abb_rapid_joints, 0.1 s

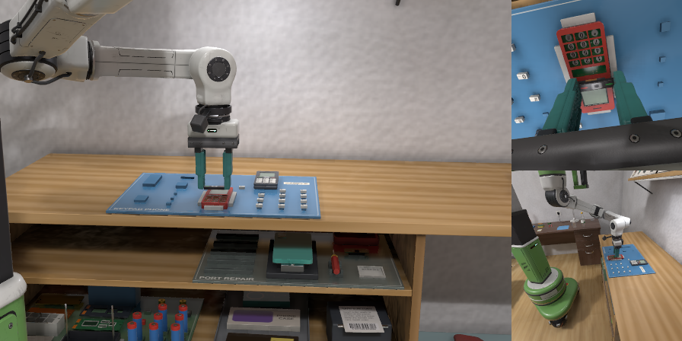R joints -68 68 104 113 -64 -86 -65, 689 36 42, 1 0 -100, -29 96 -1, 40. Torso joints 447. Base. Camera -453 -466 366, 91 33 -23, 34 -94 1
MoveAbsJ [-67.8,68.2,103.7,113.0,-64.3,-86.2,-65.4], vmax, fine, tool0;
g_MoveTo 40.3;
Set_torso [446.8];
Set_base [0.0,0.0,0.0];

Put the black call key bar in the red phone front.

MoveAbsJ [-67.6,67.4,104.7,114.7,-63.1,-86.7,-67.3], vmax, fine, tool0;
g_MoveTo 37.6;
